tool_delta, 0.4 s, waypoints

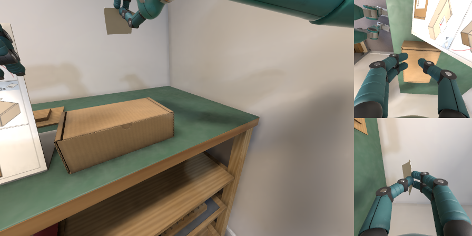R -137 -106 433, -73 7 68, -5 -100 5, 0, tips 0 -7 144, 12 5 146, -12 4 146. L -251 14 217, 15 99 8, -56 1 83, 20, tips 0 19 146, 12 -18 147, -12 -18 147. Base. Head -20 25. Camera 1060, 0 42 91, 100 0 0

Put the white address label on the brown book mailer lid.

R547427445500508499500t500517491i500487494m500484492 L464544535499500500501t500500500i500500500m500500500 B500500500
